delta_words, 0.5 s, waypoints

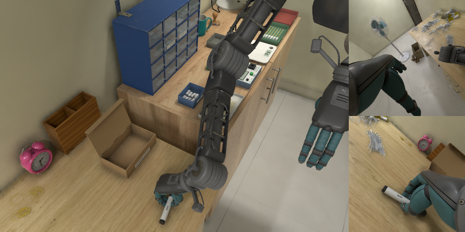R -22 801 406, 0 100 0, -94 0 33, 12, tips 15 33 124, 23 60 125, 6 60 125, -10 40 63. L 294 471 381, 0 100 0, 51 0 86, 96, tips 15 12 123, 21 -106 124, 4 -106 125, -13 -107 122. Base. Camera 786, -1 72 70, 100 1 0

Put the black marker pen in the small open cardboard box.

R up 20 close 12t501510497i500494498m500495498r500500495 L right 0 B500500500
